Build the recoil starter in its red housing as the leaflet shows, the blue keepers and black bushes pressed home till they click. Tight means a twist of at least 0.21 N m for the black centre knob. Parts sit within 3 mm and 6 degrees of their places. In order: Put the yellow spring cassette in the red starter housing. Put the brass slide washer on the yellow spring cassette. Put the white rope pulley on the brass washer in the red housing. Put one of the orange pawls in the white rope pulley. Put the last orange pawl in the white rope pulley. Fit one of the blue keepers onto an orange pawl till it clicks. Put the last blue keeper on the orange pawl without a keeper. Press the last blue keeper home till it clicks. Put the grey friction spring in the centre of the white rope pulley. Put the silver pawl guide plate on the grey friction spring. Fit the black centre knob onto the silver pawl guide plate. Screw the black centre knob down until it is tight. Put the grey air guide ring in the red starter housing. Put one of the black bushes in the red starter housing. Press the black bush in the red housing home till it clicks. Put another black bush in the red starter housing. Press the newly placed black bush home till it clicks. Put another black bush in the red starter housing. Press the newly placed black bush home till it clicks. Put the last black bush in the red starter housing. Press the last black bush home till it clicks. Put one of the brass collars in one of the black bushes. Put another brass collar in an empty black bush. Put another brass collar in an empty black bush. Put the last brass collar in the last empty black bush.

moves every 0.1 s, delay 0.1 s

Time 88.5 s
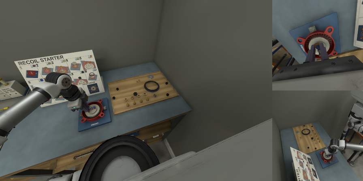C549 R431624322509600501480501598017e408560233

R499492499499500506500
R499496499498500507500
R499499500499500505500
hold
R500500500500500501500
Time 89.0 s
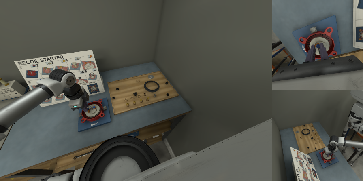C549 R430621322500600500479500598017e409555235

R500500500500500501483
hold
hold
hold
R500501500
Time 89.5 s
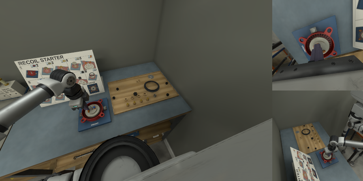C549 R430621322499600500479500598000e409555235

R500504500
R500506500
R500507500
R500510500
R500513500
